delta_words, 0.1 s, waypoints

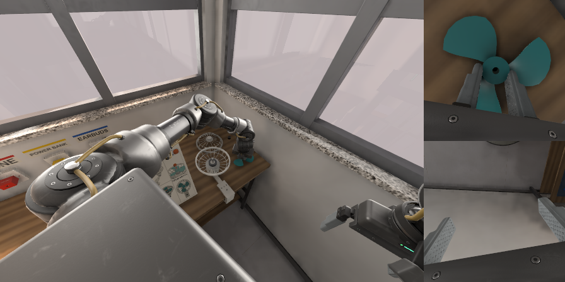R 312 373 57, 0 100 0, -77 0 64, 110. L 186 686 551, 13 94 30, 93 0 -38, 30. Base. Head 40 45. Camera 709, 0 70 71, 100 0 0

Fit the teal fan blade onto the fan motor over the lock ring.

R away 1 L left 1 up 16 near 1 tipaway 0 close 29 B500500500 E497501
